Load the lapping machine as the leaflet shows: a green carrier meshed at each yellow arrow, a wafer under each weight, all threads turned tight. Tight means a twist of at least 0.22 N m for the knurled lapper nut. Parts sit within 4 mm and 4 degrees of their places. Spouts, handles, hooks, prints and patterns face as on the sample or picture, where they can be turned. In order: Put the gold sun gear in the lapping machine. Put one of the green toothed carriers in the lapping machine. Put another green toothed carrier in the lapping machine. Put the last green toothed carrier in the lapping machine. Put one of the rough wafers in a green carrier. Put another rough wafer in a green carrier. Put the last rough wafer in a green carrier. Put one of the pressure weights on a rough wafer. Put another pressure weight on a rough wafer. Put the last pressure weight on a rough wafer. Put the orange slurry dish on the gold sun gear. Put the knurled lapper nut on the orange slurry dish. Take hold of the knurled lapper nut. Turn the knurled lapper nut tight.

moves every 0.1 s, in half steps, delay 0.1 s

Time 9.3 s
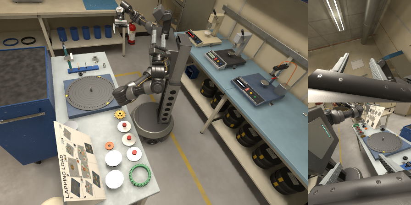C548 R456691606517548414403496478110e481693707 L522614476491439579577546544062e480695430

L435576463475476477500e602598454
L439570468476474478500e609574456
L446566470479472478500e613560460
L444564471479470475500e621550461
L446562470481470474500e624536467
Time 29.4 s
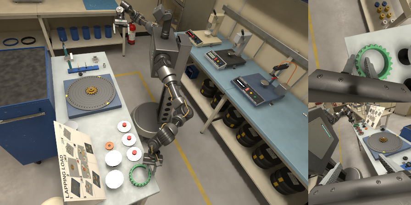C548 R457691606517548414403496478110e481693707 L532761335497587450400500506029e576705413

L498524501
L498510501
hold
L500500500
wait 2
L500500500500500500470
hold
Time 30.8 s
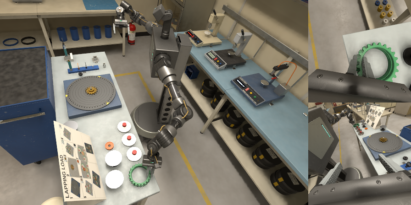C548 R457691606517548414403496478110e481693707 L531765335497587450400500506015e576707413

Le486546509
Le482550510
Le478550511
Le475548511
Le472546510
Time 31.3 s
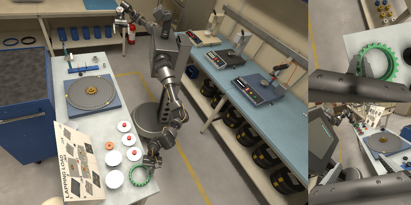C548 R457691606517548414403496478110e480693707 L531765335497587450400500506015e573717415

Le469546510
Le468544511
Le465542511
Le462538511
Le461538512
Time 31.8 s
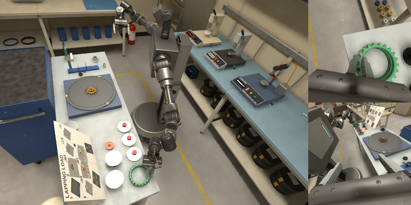C548 R457691606517548414403496478110e480693707 L531765335497587450400500506015e565728418

Le461534512
Le461534512
Le462532514
Le462530514
Le463530515
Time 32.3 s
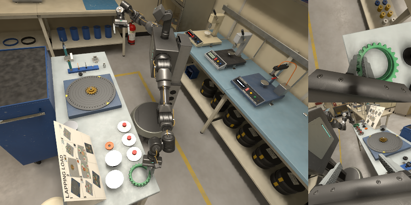C548 R457691606517548414403496478110e481693707 L532765335497587450400500506015e555736420

Le469528516
Le472526516
Le477524516
L498498501e479522515
L498484501e474510506
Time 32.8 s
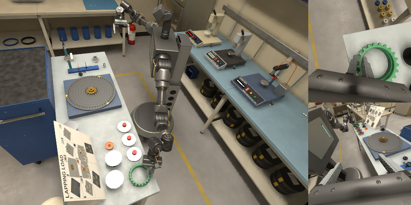C548 R457691606517548414403496478110e481693707 L532765335497587451400500506015e547742424

L497466503
L485446513497504500500
L469436529500506500500e406492503
L447442549500510500500e380502522
L427454569500516500500e368504535
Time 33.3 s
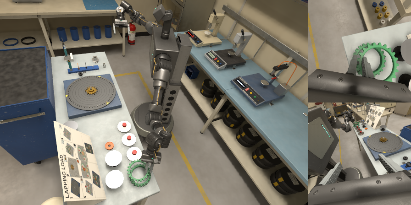C548 R457691606517548414403496478110e480693707 L528755339495587450400500509015e534743425

L413470580500522500500e368502548
L409480584500524500500e381506558
L408490583502526499500e413522568
L405498583500526500500e445542575
L404502581500528500500e469550575
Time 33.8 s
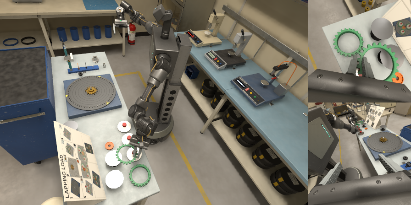C548 R457691606517548414403496478110e480693707 L506749359487587452404501528015e504745437

L402506580500528500500e481548571
L401510575500530500500e482536565
L397512573501530502500e471522561
L396510569501530502500e458508559
L392506567501528502500e451500554
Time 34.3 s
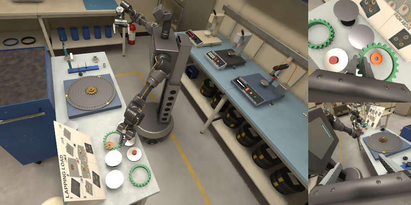C548 R457691606517548414403496478110e480693707 L482751378475587457414500551015e498755454

L392502567500528500500
L395498570500528500500
L399494572498526501500
L401494578500526503500e470498549
L404492581501526502500e478500545
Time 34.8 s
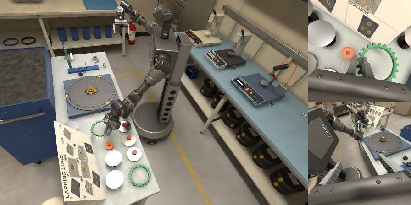C548 R457691606517548414403496478110e480693707 L456751395466587463428501569015e488755467

L407492586501526502500e481500542
L411492587500524500500e484500540
L414492588500524500500e485500538
L416492589501524502500e477492541
L416494589501524502500e472488544
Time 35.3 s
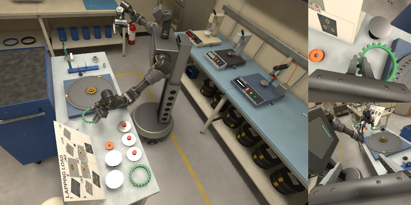C548 R457691606517548414403496478110e481693707 L433749416459587471444501583015e483755477

L415496592501522502500
L414496593500522500500
L417498594500522500500
L420498591501522502500
L418500592501522502500
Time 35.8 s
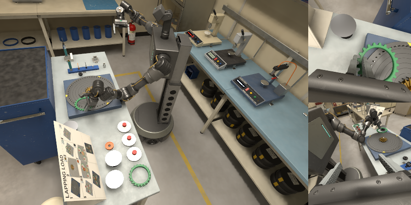C548 R457691606517548414403496478110e480693707 L412749439455587480461501592015e478752486

L420500591503522500500
L421502590503520500500
L426502583501518502500
L440504569500516500500
L453506555500512500500
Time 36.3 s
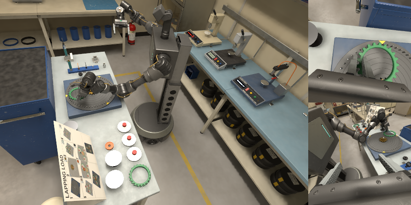C548 R456691606517548414403496478110e481693707 L392749461452587488477500597015e473748491

L471510534501508502500
L489518515
L497516503
L502510499
hold
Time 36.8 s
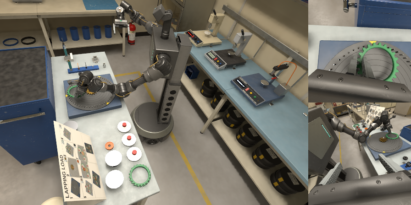C548 R457691606517548414403496478110e481693707 L387753467451587491482500598015e472747491

hold
hold
L500508497
L500516497
L500524497
L502524499
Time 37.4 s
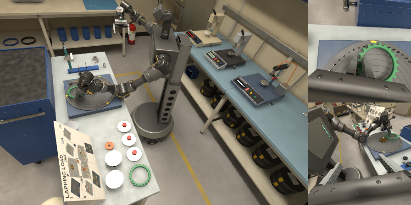C548 R457691606517548414403496478110e481693707 L387754467451587491482500598015e473748491

L502518499
L500510500
hold
hold
hold
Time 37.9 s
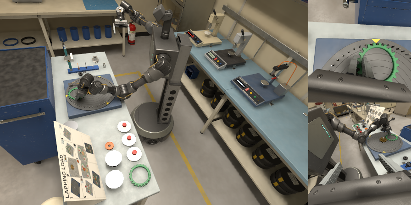C548 R457691606517548414403496478110e481693707 L387758467451587491482500598015e475749489

L500502500500500500515
hold
hold
hold
L500498500
L500486500
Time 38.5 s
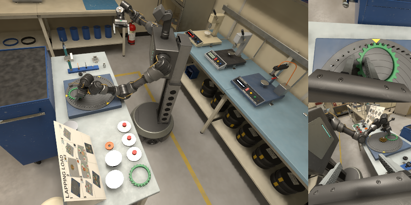C548 R457691606517548414403496478110e481693707 L387758467451587491482500598030e475750489

L500470500
L500444500
L501428502
L501426502
L500438500
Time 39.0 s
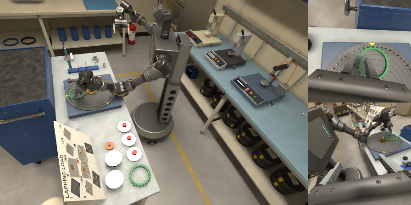C548 R457691606517548414403496478110e481693707 L387747467451587491482500598030e470745492

L500460497
L499480498
L500494500
hold
hold
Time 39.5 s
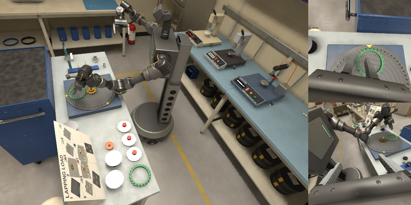C548 R457691606517548414403496478110e481693707 L387739467451587491482500598030e466740493

hold
L502500499500498500500
L498494491497496503500
L495484481495494507500
L490470466492492512500
L487458453490488516500
L484444440487484522500
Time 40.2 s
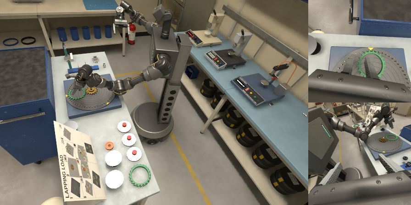C548 R457691606517548414403496478110e481693707 L386737464448584486478502598030e467740490

L484434435482482525500
L485424429480482530500
L486416428480482532500
L489410428481484537500e517474405
L495412431481488537500e523468400
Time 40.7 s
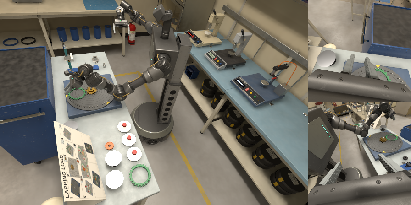C548 R457691606517548414403496478110e481693707 L382720447435568466462510592030e469736472

L500416438480492535500e533464394
L502424443481496534500e545456386
L509440451485502528500e551454389
L515454453488504523500e557448394
L522474455490506516500e567446397
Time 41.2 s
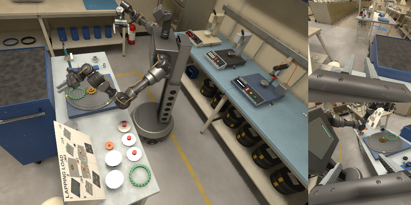C548 R457691606517548414403496478110e481693707 L382700432421540453453512588030e478727445

L531496453495508509500e577442402
L541518450500508503500e585438405
L553538445505506496500e590434414
L565554438509502489500e593434424
L577562430514498486500e595434436
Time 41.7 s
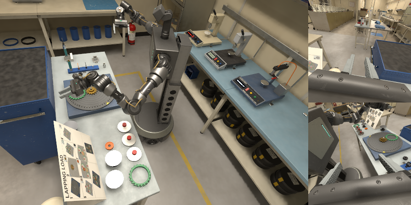C548 R457691606517548414403496478110e481693707 L391700420417532455457512589030e497712421

L589570425517492480500e593436446
L600576424519488479500e593440456
L606574427520484478500e588442462
L611570430520482478500e582446476
L611560436522480479500e577452480
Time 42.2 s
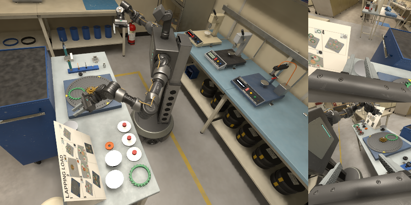C548 R457691606517548414403496478110e480693707 L413718402426550456452506587030e521696408

L607556444520478480500e567460486
L598548452518478485500
L583538462515482487500
L569530471511486488500
L549518480506490492500
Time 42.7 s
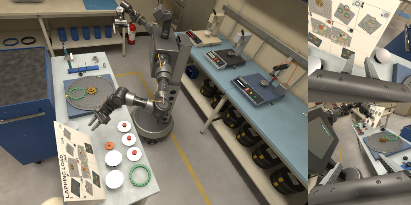C548 R457691606517548414403496478110e481693707 L438731389442567454438500578030e538686405

L528510490505494496500
hold
hold
hold
L511502491500496500500
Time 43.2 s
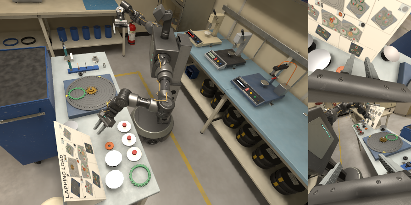C548 R457691606517548414403496478110e481693707 L445734386447571454434500575030e542684405

L528504477502492499500
L551512458503486495500
L572520442505482493500
L586528431508478494500e552472503
L592532426509476492500e549474506
